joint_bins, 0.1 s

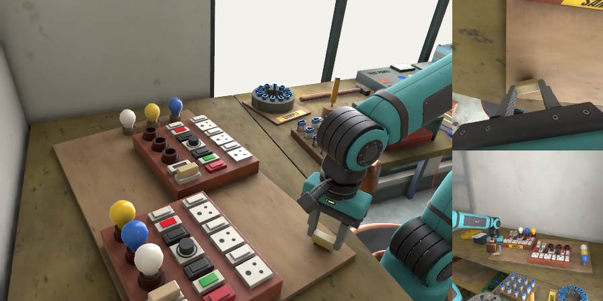R joints -9 -20 131 0 70 152, 422 58 42, 0 0 -100, 61 -79 0, 45. Base. Camera 747 477 568, -23 -80 -56, -97 26 3

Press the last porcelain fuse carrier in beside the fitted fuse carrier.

130 128 125 128 131 125 78 128 128 128
